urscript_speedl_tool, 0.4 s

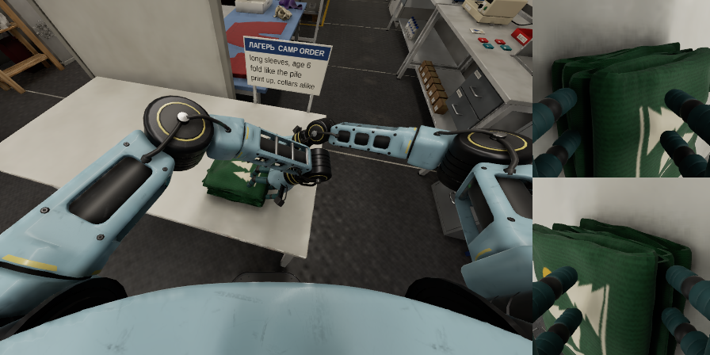R 15 516 415, -63 76 17, 73 66 -20, 64, tips 19 -40 131, 19 41 131, -19 41 131, -19 -40 131. L -18 516 295, -64 75 17, -72 -66 19, 64, tips 18 40 131, 19 -40 131, -19 -41 131, -19 40 131. Base. Head 0 57. Camera 629, 0 84 54, 100 0 0

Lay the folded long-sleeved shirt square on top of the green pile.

speedl(in_tool([0.002, -0.020, -0.029, -0.09, -0.01, 0.01]), a=5) # right
rq_move(109) # right
set_thumb([0.000, 0.000, 0.000]) # right
set_index([0.000, 0.000, 0.000]) # right
set_middle([0.000, 0.000, 0.000]) # right
set_ring([0.000, -0.003, 0.000]) # right
speedl(in_tool([0.002, 0.022, -0.028, 0.09, -0.02, 0.02]), a=5) # left
rq_move(109) # left
set_thumb([0.000, 0.000, 0.000]) # left
set_index([0.000, 0.000, 0.000]) # left
set_middle([0.000, 0.000, 0.000]) # left
set_ring([0.000, 0.003, 0.000]) # left
set_base([0.000, 0.000, 0.000])
set_head([0.00, 0.00])
